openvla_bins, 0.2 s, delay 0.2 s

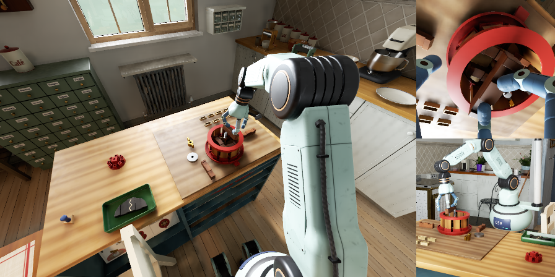R 120 -45 752, -15 73 67, -85 24 -46, 64, tips 0 -69 147, 23 11 132, -22 11 132. Base. Camera 664, 0 -68 -73

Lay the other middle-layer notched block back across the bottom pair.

129 140 142 128 130 128 88 128 128 128 128 128 128 128 128 128 128 128 128
